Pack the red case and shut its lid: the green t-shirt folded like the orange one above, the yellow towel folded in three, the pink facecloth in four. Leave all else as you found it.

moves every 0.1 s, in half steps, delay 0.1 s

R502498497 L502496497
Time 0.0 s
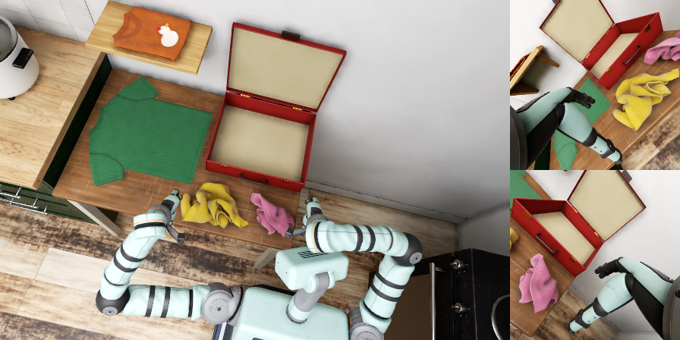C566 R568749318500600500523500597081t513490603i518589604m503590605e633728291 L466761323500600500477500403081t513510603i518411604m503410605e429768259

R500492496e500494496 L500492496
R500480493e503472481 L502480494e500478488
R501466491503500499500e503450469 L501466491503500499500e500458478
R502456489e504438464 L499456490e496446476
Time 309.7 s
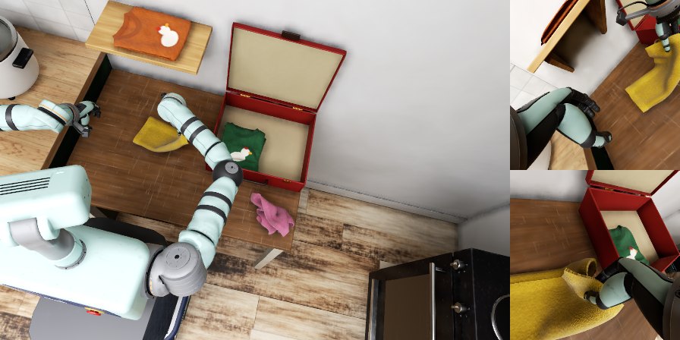C566 R464783403460591492589540519006t513532603i514549604m503552605e506731342 L396753394500600500477500403039t512486604i518435605m503435605e316715358

hold
hold
R495478497500496500500
R492458495501494498500
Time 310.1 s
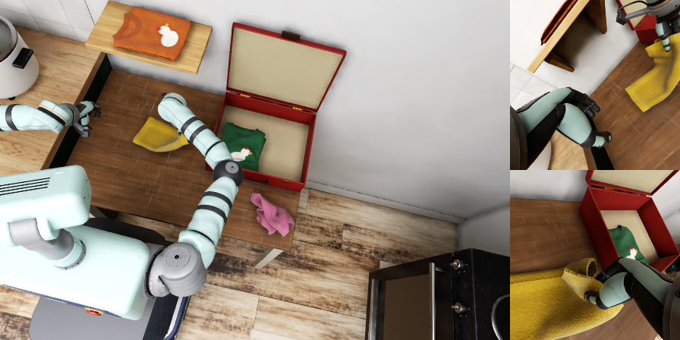C566 R464782403460591491589541520006t513532603i514549604m503552605e506730342 L396754394500600500477500403039t512486604i518435605m503435605e316715358

R490452494502494497500
R491452492499494497500
R491454492499494497500
R494452491501494498500
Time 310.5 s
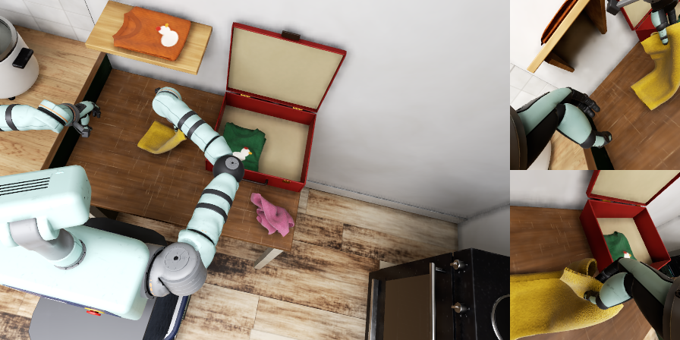C566 R462773402463592490589538524006t513532603i514549604m503552605e506725343 L396753394500600500477500403039t512486604i518435605m503435605e316715358

R496452491502492497500
R498452489500488496500
R499450487500486496500
R499450487502484494500m501490496
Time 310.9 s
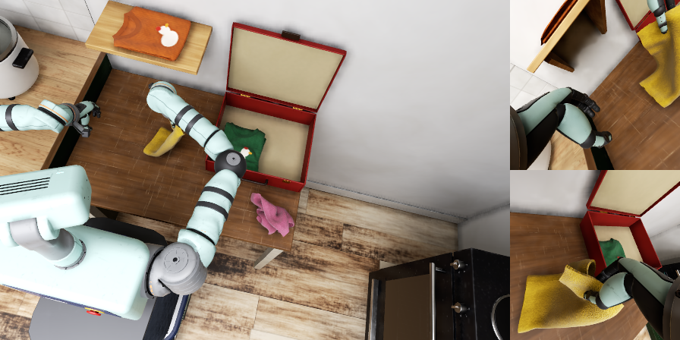C566 R461763400466593488588536531006t513532603i514550604m503552605e507718344 L396753394500600500477500403039t512486604i518435605m503435605e316715358

R499452487502484494500e506456499
R499454487503484495500t503527486
R499456487503484495500
R499460490500484496500
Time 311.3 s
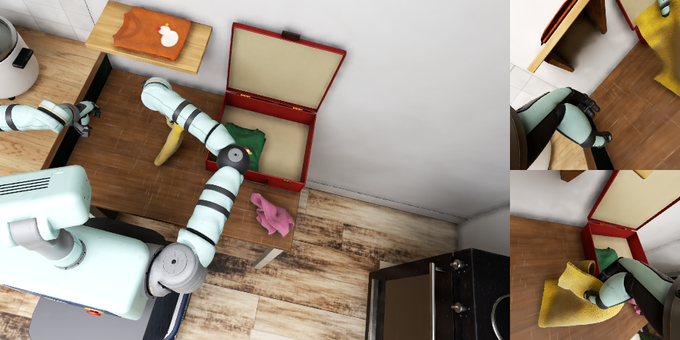C566 R460753398472595487585531543005t514533603i514550604m502551605e509709344 L396753394500600500477500403039t512486604i518435605m503435605e316715358

R500466493502484497500
R500468493502484497500
R503470492502484497500
R505472492502484497500
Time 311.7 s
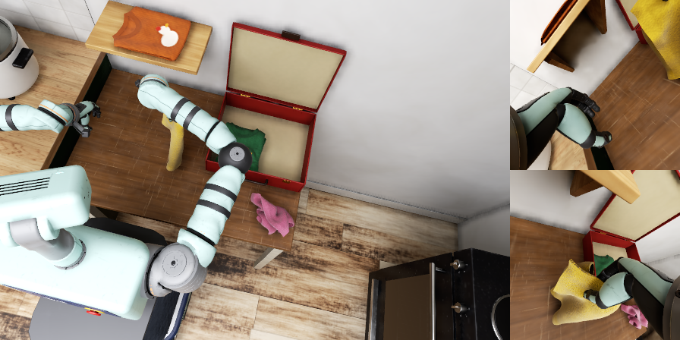C566 R460746397477596485579527555005t515533603i514550604m502551605e510704343 L396753394500600500477500403039t512486604i518435605m503435605e317715358

R505472492502484497500
R505474492502484497500
R507476493504484498500
R507476493504484498500e509506496
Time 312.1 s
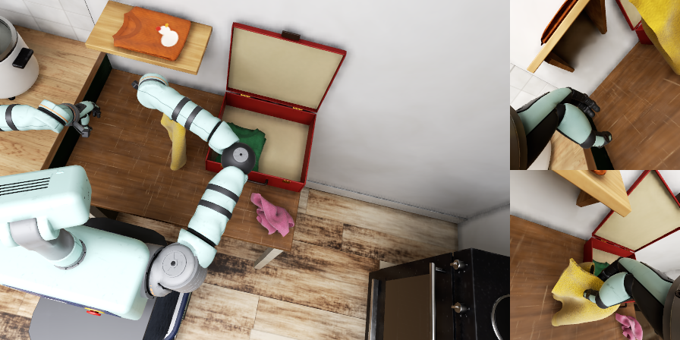C566 R461741396481597484573525563005t515533603i514550605m502551605e511703342 L396753394500600500477500403039t512486604i518435605m503435605e316715358

R507476493502482497500e507506497
R507476493503482495500e507502497
R507476493503484495500
R506476494504484498500
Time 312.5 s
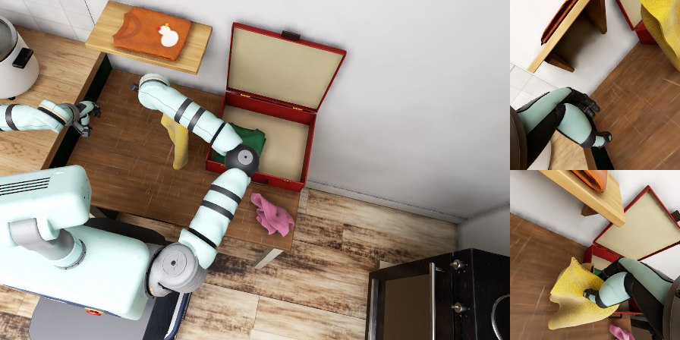C566 R463737395486598485565521573004t516534603i513551605m503551605e514703341 L396754394500600500477500403039t512486604i518435605m503435605e316715358

R506474494504484498500
R508476491504484498500
R510478492504484498500
R510478492506484499500
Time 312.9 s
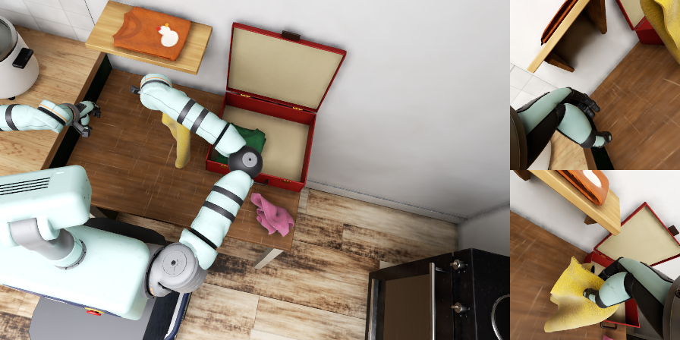C566 R464732394490598486556517581004t516534603i513551605m503550605e516702340 L396753394500600500477500403039t512486604i518435605m503435605e317715358

R510478492507484497500
R510476492505484496500
R510478492504484498500
R511478493506484499500e510514495
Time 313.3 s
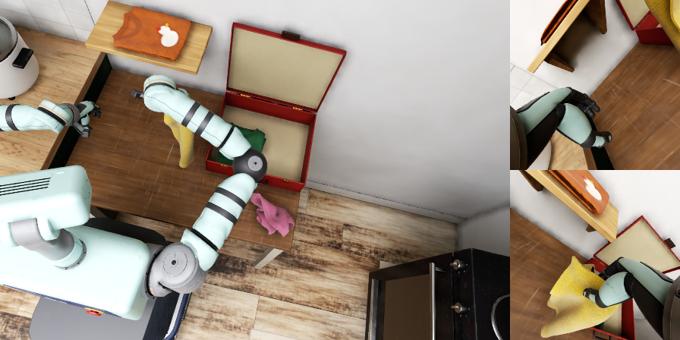C566 R467727393493599489545513588003t517535603i513551605m503550605e519703338 L396753394500600500477500403039t512486604i518435605m503435605e317715358

R511478493504484498500e510516495
R511480493505484496500
R511480493505484496500
R513478491506484499500
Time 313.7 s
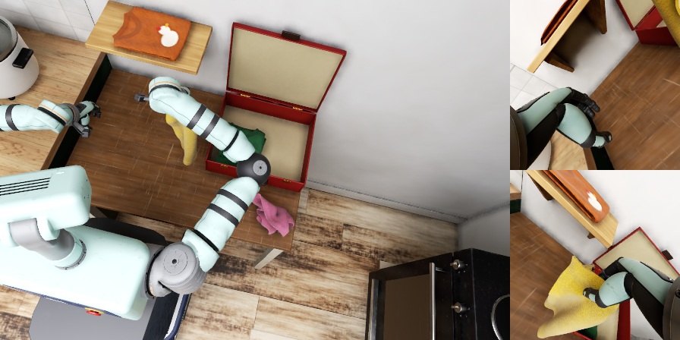C566 R469723392496600492534509594003t517535603i513551605m503550605e522705337 L396754394500600500477500403039t512486604i518435605m503435605e317715358

R514480492506484499500
R514482492504484498500
Rm501492496
R502494497501498498500
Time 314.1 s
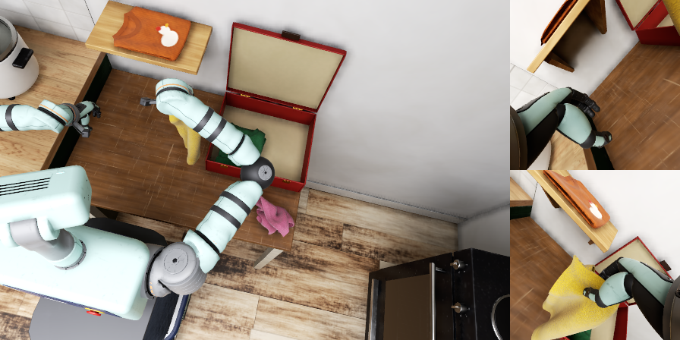C566 R472720391498600495523505597003t517535603i513551605m503549605e525707335 L396753394500600500477500403039t512486604i518435605m503435605e316715358

hold
R499496497
hold
R499496497502500501500
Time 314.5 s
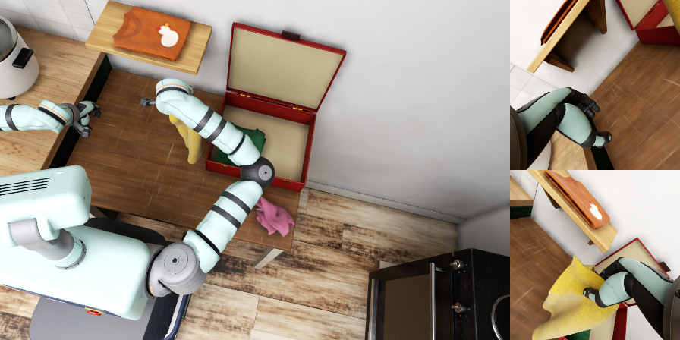C566 R472720391499600495523505597003t517535603i513551605m503549605e525706335 L396753394500600500477500403039t512486604i518435605m503435605e317715358

hold
hold
R502498497
hold
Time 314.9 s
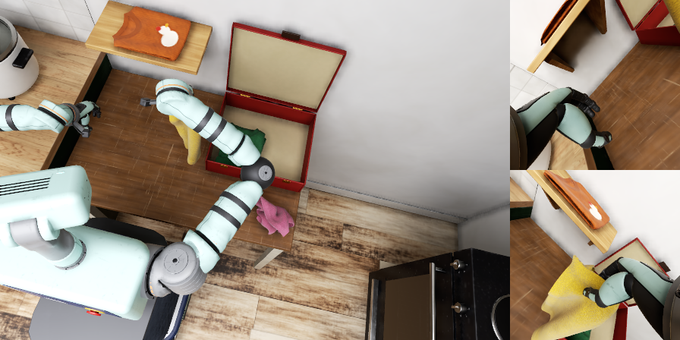C566 R472720391499600496523505597003t517535603i513551605m503549605e525707335 L396753394500600500477500403039t512486604i518435605m503435605e317715358

hold
hold
hold
B500497500
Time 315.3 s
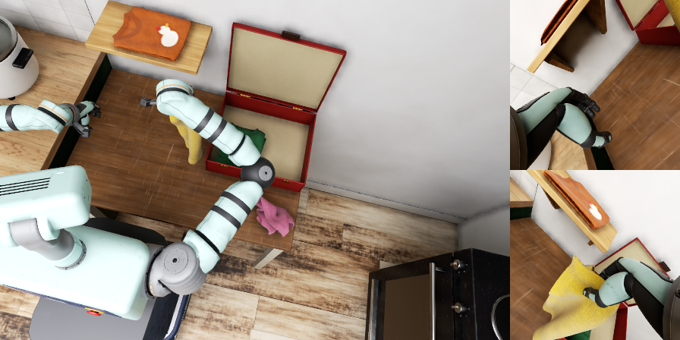C566 R472720391499600496523505597003t517535603i513551605m503549605e525707335 L396753394500600500477500403039t512486604i518435605m503435605e317715358

B501487500
B503474500
L512494496499500502500 B504461500
B505451499
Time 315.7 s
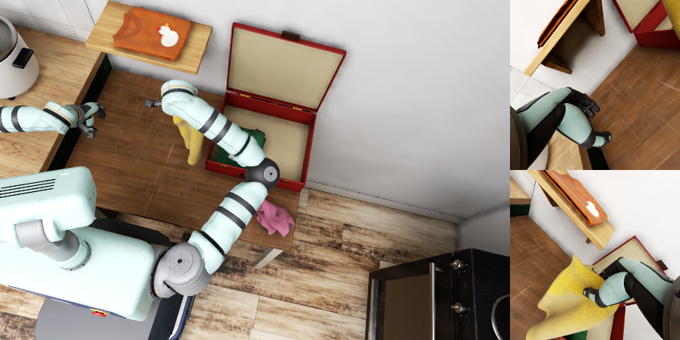C566 R481720390499600495523505597003t517535603i513551605m503549605e536707333 L405754392501600500477500403039t512486604i518435605m503435605e328715358

B506444499
L505496496 B507440499
B507440500
L494498498 B506445500
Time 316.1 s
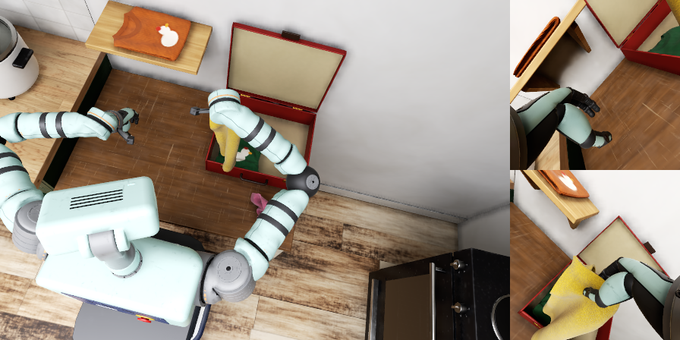C566 R506720387498600496523505597003t517535603i513551605m503549605e555707330 L430753389500600500476500403039t512486604i518435605m503435605e347715355

B505452499
B504461499
B503473500
B501487500
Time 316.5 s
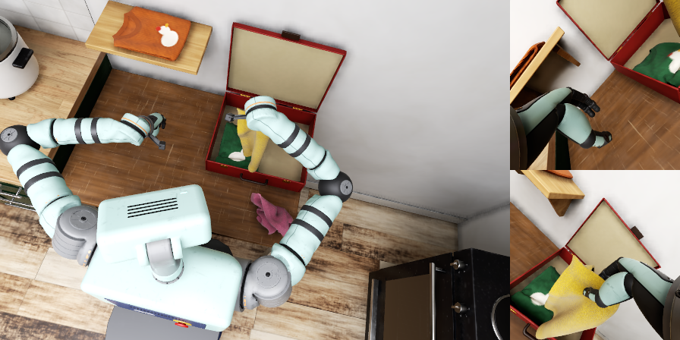C566 R526720384498600496523505597003t517535603i513551605m503549605e576707328 L450753387500600500476500403039t512486604i518435605m503435605e368715352

hold
hold
hold
hold
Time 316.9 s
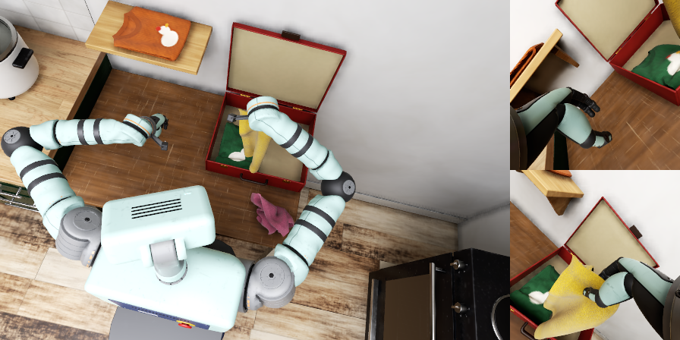C566 R525720384499600496523505597003t517535603i513551605m503549605e579707327 L450754387501600500476500403039t512486604i518435605m503435605e371715352

hold
hold
hold
hold
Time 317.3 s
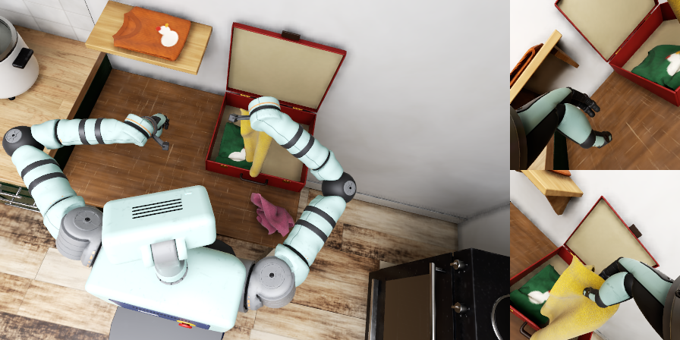C566 R527720384498600496523505597003t517535603i513551605m503549604e579707327 L451753387500600500476500403039t512486604i518435605m503435605e371715352

hold
hold
R510498495 L509496494497502493500
R519498493 L516496489496504488500
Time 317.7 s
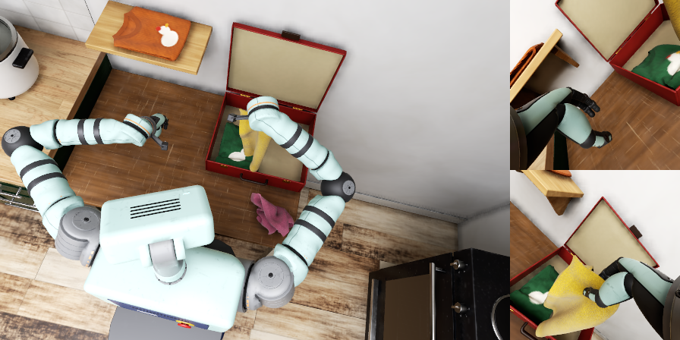C566 R527720384499600496523505597003t517535603i513551605m503549605e580707327 L451753386502600499476499403039t512486604i518435605m503435605e371715352

R521496492 L519496486495504485500
R520496491 L519494486494504484500
R520496491503500499500 L516496486494504484500
R520496491 L516496489495504485500
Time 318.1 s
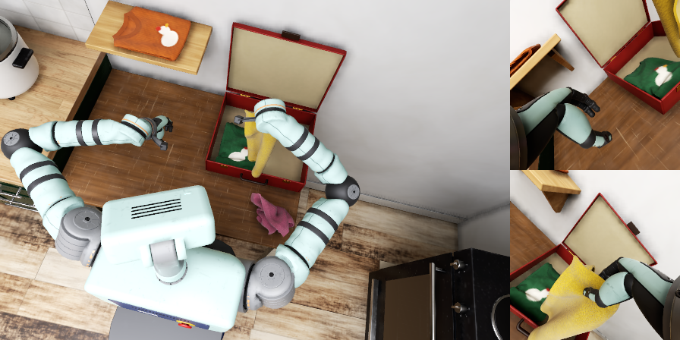C566 R532720383499600496523504597003t517535603i513551605m503549605e583708324 L456753384514599494472498404039t512486604i518435605m503435605e370717350

R520498491 L517496487495504485500
R519498493 L517496487494504484500
R519496493 L517496487494504484500
R520496491501500498500 L517496487494504484500
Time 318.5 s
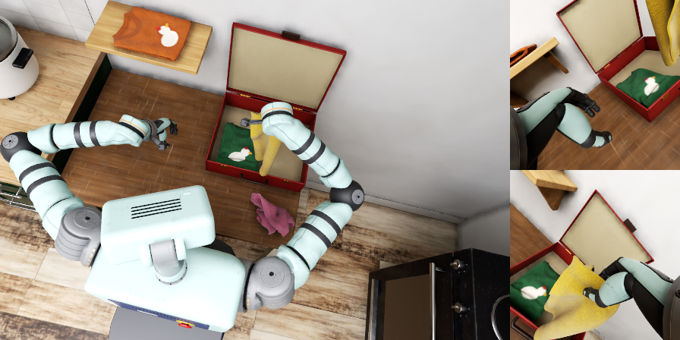C566 R536720381499600497523504597003t517535603i513551605m503549605e586708322 L460753381525596489469497405039t512486604i518435605m503435605e369719349

R520496491 L517496487496504483500
R519498493e506512494 L516496486496502483500
R519498493e506514494 L516496486494504484500
R520496491 L517496487494504484500
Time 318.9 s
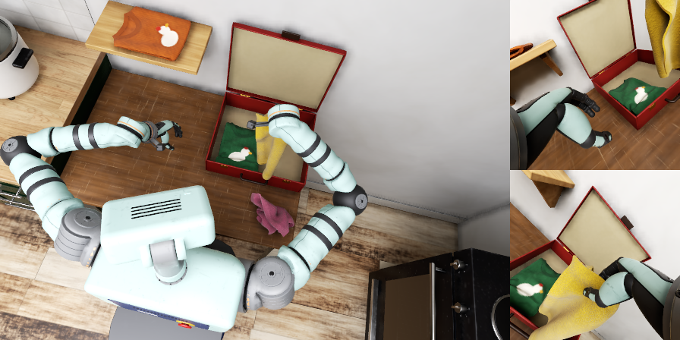C566 R540720380499600497523503597003t517535603i513551605m503549605e588710320 L464752379536592484466497406039t512486604i518435605m503435605e368722348

R520496491 L517498487494504484500
R519496493503500499500 L517496487495504485500
R519498493 L517498487495504485500
R520498491 L517498487494504484500
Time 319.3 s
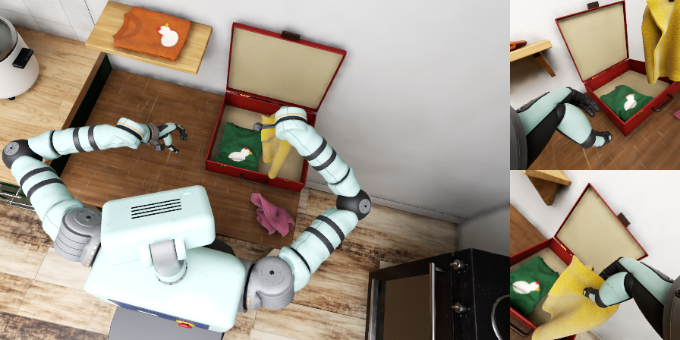C566 R544720379499600498523502597003t517535603i513551605m503549605e591711317 L468752376546586479463497407039t512486604i518435605m503435605e367726347

R520496491 L517496487494504484500
R519496493 L517496487495504485500
R519498493501500498500 L516498486494504484500
R519498493 L517498487494504484500
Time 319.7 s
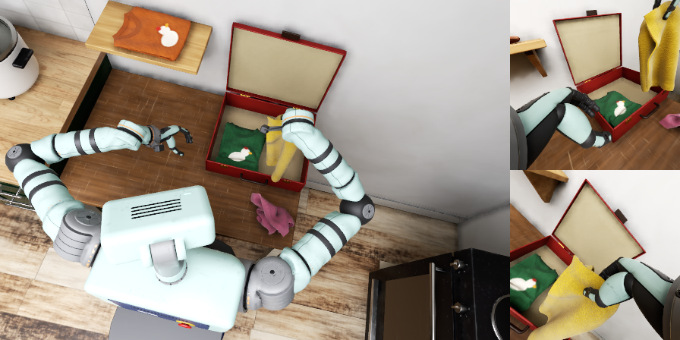C566 R548720378500600498523502597003t517535603i513551605m503549605e593712314 L472752374554580474460497408039t512486604i518435605m503435605e367729346

R519496493 L517496487495504485500t500500501i500501500m500501500
R520496491 L517496487495504485500
R520498491e504514493 L517498487494504484500
R519498493503500499500e505516492 L517498487495504482500
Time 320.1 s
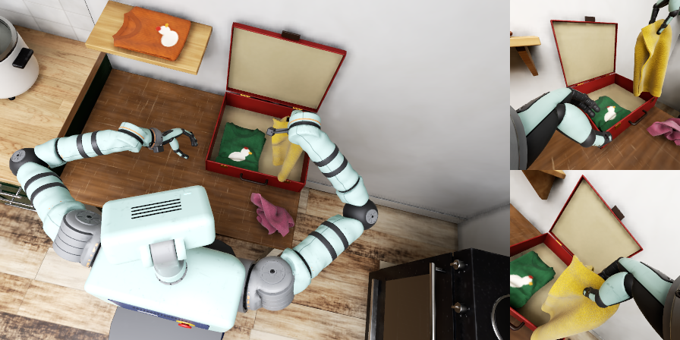C566 R553720377500600499523501597003t517535603i513551605m503549605e595713311 L476751371563571468457498410038t512486605i518436605m503436605e368735345

R517498492e506510490 L516498486494504484500
R517496492 L516498486495504485500t500499500
R519496493 L517498487495502485500
R519496493 L516496489495502485500
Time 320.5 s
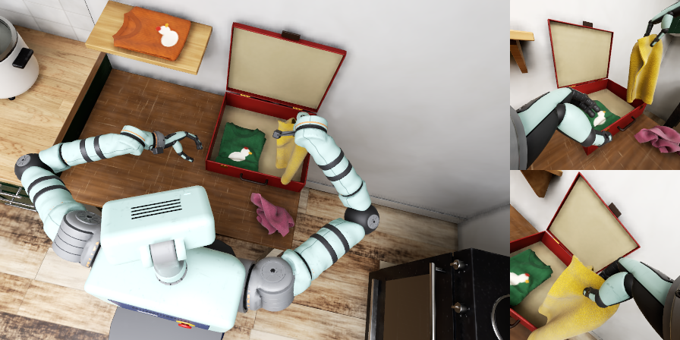C566 R557720376500600500523500597003t517535603i513551605m503549605e597715308 L480751369570562464454500411037t512486605i518436605m503436605e369740343

L510496492496502491500
R502498497 L503498495
hold
hold
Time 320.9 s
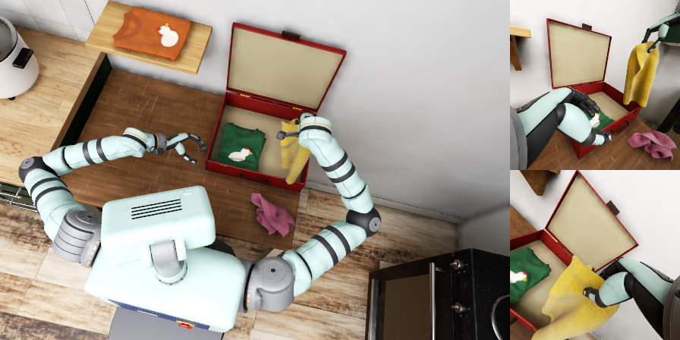C566 R559720375500600500523500597003t517535603i513551605m503549605e598715307 L482751368572558462454500411037t512486605i518436605m503436605e370742343

hold
hold
hold
R498498499
